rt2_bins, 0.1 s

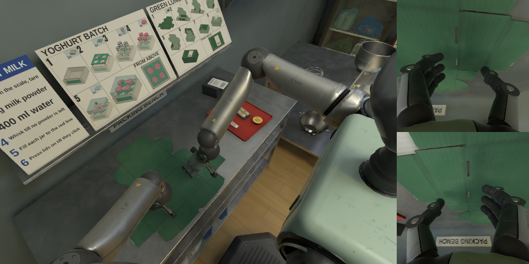R 537 -58 57, 40 -6 -91, 8 100 -3, 73, tips 0 -46 145, 23 44 147, 0 44 147, -23 44 147. L 557 183 55, 40 1 -92, 6 100 3, 72, tips 0 45 145, 23 -44 147, 0 -44 147, -23 -44 147. Base. Camera 174 314 886, 44 -49 -76, -77 -63 -4

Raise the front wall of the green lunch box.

0 128 128 120 128 128 128 108 128 128 128 128 128 128 128 128 128 128 128 128 128 128 120 128 128 128 108 128 128 128 128 128 128 128 128 128 128 128 128 128 128 128
